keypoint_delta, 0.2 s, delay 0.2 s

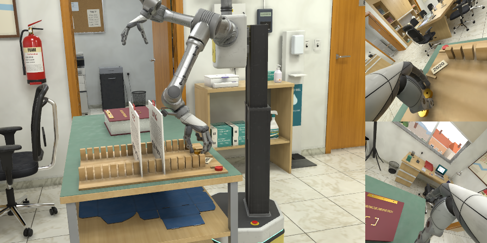R -261 50 2166, 0 100 0, -100 0 4, 104, tips 9 -10 133, 25 112 135, 7 113 135, -11 113 131. L 42 458 1465, 1 100 0, -93 1 38, 33, tips 15 -26 134, 26 -75 135, 7 -75 135, -11 -43 72. Base. Camera 1333, -1 23 97, 100 3 0

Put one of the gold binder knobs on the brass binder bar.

R501500501499499499499499499 L500501500503501499495501502t500498500i500502500m500502500r500500500 B500500500
